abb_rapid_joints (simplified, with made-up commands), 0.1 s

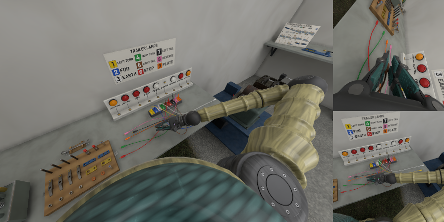R joints 103 78 41 139 2 5 14, 502 -168 123, 42 78 -46, 75 -2 66, 11. Torso joints 701. Base. Head -26 49. Camera 120 -35 746, 59 -29 -76, -44 -90 0
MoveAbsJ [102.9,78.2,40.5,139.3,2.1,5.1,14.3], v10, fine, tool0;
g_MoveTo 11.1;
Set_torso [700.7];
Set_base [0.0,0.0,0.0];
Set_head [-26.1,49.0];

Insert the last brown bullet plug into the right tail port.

MoveAbsJ [112.2,77.4,32.3,139.3,2.8,5.4,10.4], v400, fine, tool0;
g_MoveTo 0.0;
Set_head [-25.9,49.0];
